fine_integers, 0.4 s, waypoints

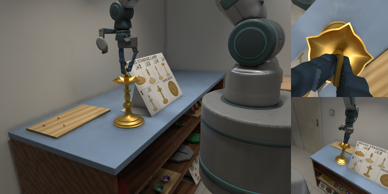R 566 11 245, -1 0 -100, 75 67 0, 6. Base. Camera -176 711 439, 64 -71 -30, -75 -66 -3
56599,1106,24549,-12820,-28604,-35,639,0,0,0

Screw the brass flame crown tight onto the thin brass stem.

56714,845,24523,-24646,-19398,-86,26,2,12,0
